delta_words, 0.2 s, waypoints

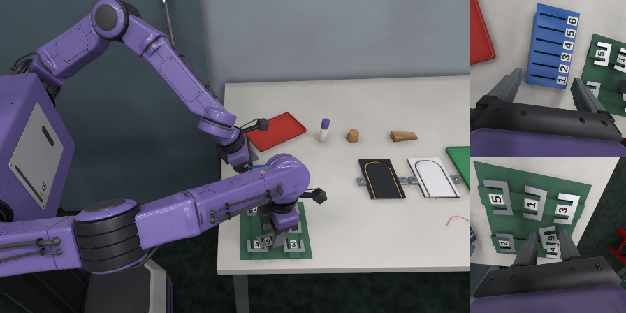R 62 717 424, -8 100 -2, 34 0 -94, 40. L 25 704 613, 42 90 3, 7 0 -100, 94. Camera 746, -3 72 69, 100 4 0

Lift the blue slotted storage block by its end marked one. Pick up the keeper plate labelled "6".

R left 1 down 11 L right 6 down 14 tipaway 0
